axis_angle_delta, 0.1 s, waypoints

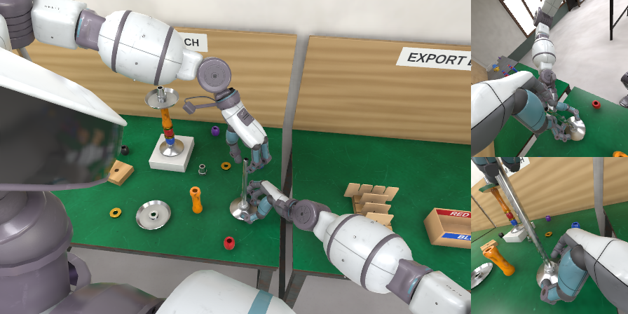R 605 -20 21, -28 72 -64, 93 36 0, 37, tips 22 19 142, 22 98 144, 9 54 93. L 604 -21 233, 1 1 -100, 18 98 1, 24, tips 21 -36 153, 34 -80 155, 9 -80 154. Base. Camera 56 -215 865, 64 26 -73, 39 -92 1

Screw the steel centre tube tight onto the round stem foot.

right position: -0.1 0.0 -0.9; rotation: -0.18 0.91 -0.38 0.7; gripper: 2.3; thumb: -0.5 0.5 -0.1; index: -0.1 -0.3 0.1; middle: 0.0 0.0 0.0
left position: -0.1 -0.1 0.0; rotation: -0.06 0.00 1.00 15.5; gripper: 2.4; thumb: 0.0 0.0 0.0; index: 0.0 0.0 0.0; middle: 0.0 -0.1 0.0
base: 0.0 0.0 0.0
